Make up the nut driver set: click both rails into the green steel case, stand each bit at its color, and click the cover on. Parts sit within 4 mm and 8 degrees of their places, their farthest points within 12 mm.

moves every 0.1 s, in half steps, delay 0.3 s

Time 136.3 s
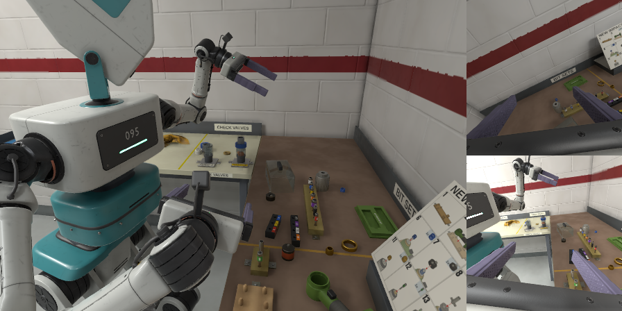C522 R489579384510527596595526482128e419601317 L534539510587545479466525409128e458573558

hold
R500494500 L500494500
R500480500e500482500 L500480500e500480500
R500464500e500464500 L500464500e500464500
R498454500e500456500 L500454500e502456500
R500452500e502456500 L500452500e504454499
R500456500e502456500 L500456500e502454500
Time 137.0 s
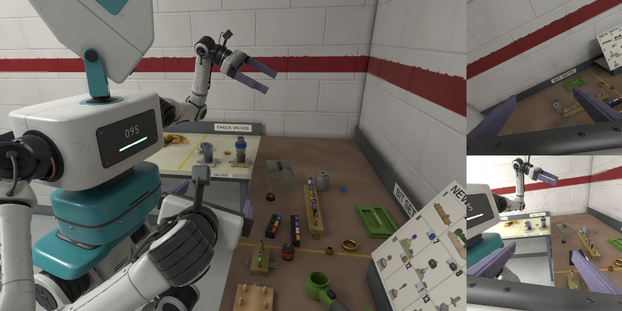C522 R489574384510527596595526482128e419597317 L534535510587545479466525409128e458569558

R500466500e498462500 L500466500e496464501
R500480500e494474501 L500480500e492478500
L500494500
hold
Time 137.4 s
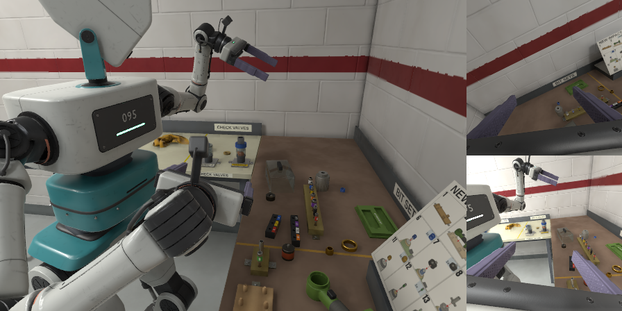C522 R489565385510527596595526483128e419587317 L534525510587545479466525409128e458559558

hold
hold
R500500500
B500500502
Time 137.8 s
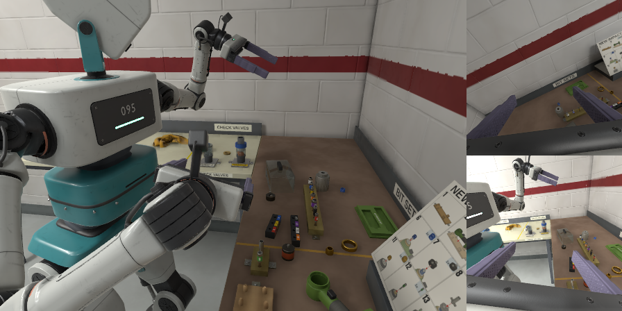C522 R489564384510527596595526482128e419586317 L534524510587545479466525409128e458558558

B501500508
B503500516
B505500525
B506500533
L499500502 B506500540
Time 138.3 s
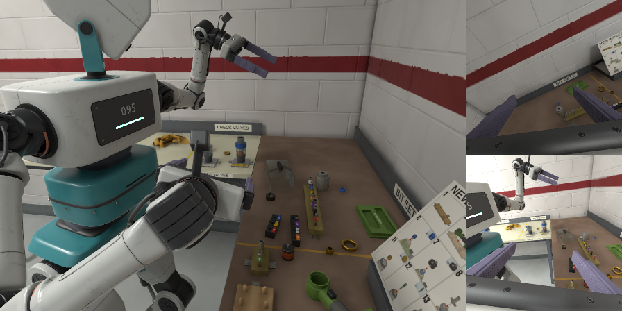C522 R490564386509527596595526484128e422586318 L533524512587545481467525409128e455558559

B507500546
R500500502 B509501553
B510501559
B511501564
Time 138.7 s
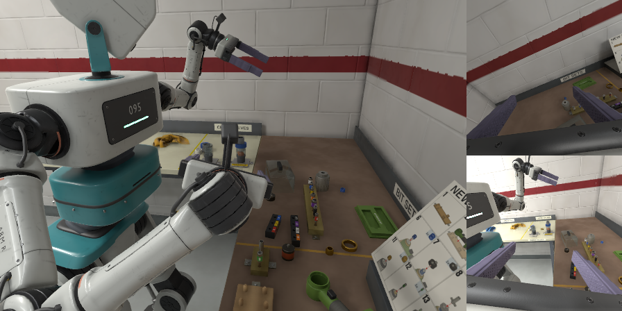C522 R497564395498527596596526495128e439586320 L526524525589545491477525406128e442559564

B512501568
L498500500 B512501573
B512500576
B513500578
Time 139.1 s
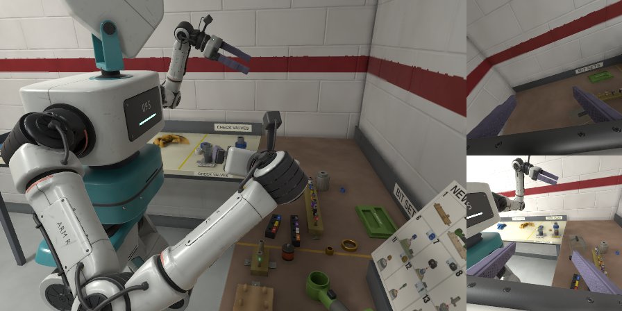C522 R507564412480527594596526513128e465586328 L511524546589545507496525403128e421559568

R500498500 B513501579
R500500502500500500500 B514502580
B514501581
R500500500 B513501580
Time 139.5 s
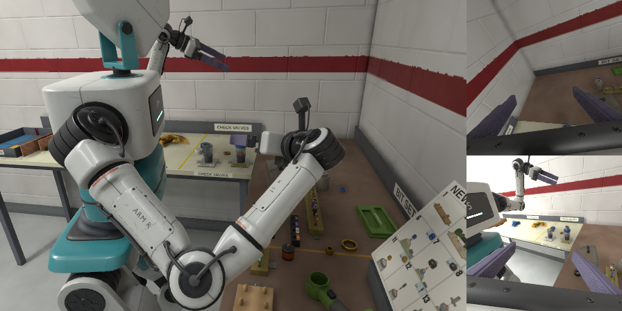C522 R515564436458527587590526535128e494586345 L487524566585545528519525405128e394559567

B512501577
B512501574
B512501572
B512501568
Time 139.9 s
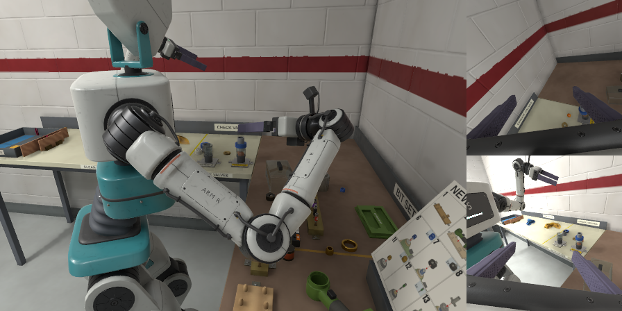C522 R517564463438527574578526557128e519586369 L457524582575545548542525412128e367559559

B511500563
B509500557
B508500551
L500500500 B507501544
